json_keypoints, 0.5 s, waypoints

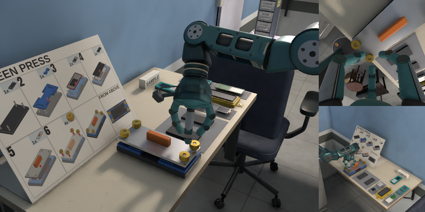R 499 135 933, 0 0 -100, 57 -82 0, 39, tips 0 -28 152, 24 14 153, -24 14 152. Base. Camera 81 675 1392, 61 -62 -49, -70 -71 3
{"arm": {"points": [499.4, 134.5, 1052.9, 482.3, 158.9, 932.9, 516.3, 110.1, 932.9], "thumb": [0.0, -27.8, 152.3], "index": [24.4, 14.1, 152.6], "middle": [-24.4, 14.1, 152.1]}, "base": [0.0, 0.0, 0.000]}

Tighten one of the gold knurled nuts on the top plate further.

{"arm": {"points": [505.2, 151.3, 1056.7, 475.7, 149.2, 936.6, 535.5, 153.8, 936.9], "thumb": [0.0, -28.0, 152.4], "index": [24.4, 13.8, 152.5], "middle": [-24.5, 14.5, 152.2]}}
